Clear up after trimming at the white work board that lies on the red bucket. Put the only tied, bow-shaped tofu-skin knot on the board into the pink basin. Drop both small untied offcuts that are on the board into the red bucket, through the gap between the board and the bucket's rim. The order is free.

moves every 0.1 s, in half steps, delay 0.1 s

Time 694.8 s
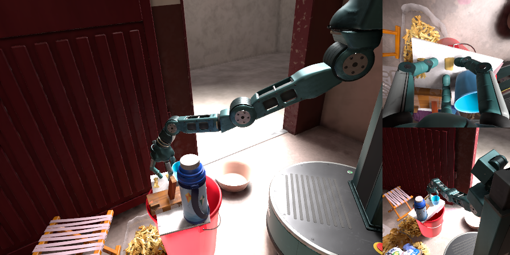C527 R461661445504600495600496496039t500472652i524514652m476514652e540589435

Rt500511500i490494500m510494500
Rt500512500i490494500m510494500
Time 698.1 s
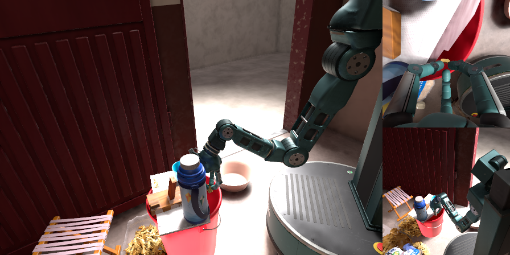C527 R506659420500600498597500523010t500485652i511507651m490506651e584628423

Rt500491501i509505502m490506502
Ri508505501
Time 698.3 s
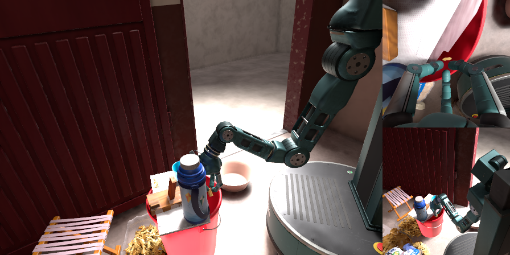C527 R507660420500600498597500523014t500483652i513507651m487507651e584628423

hold
Rt500498500
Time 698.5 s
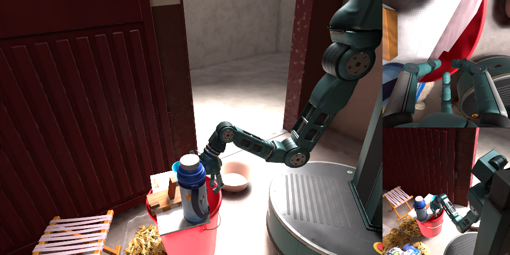C527 R507660420500600498597500523027t500477653i519511652m481511652e584628423

hold
hold
